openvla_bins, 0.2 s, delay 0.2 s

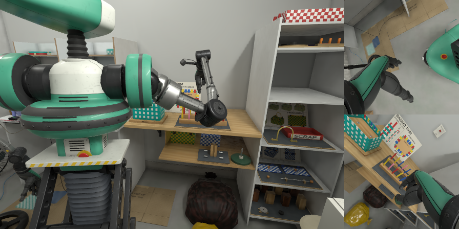R 158 -140 1056, 8 95 30, 3 -30 95, 7, tips 15 31 125, 16 62 125, 6 44 74, -10 40 66, -21 39 60. L -685 396 876, 2 98 -22, 6 -22 -97, 96, tips 15 12 123, 21 -106 124, 4 -106 125, -13 -107 122, -28 -104 102. Base. Camera 1281, 0 -95 -30

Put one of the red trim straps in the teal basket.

128 128 128 128 128 128 18 128 128 128 128 128 128 128 128 128 128 128 128 128 128 128 128 128 128 128 128 128 255 128 128 128 128 128 128 128 128 128 128 128 128 128 128 128 160 133 126
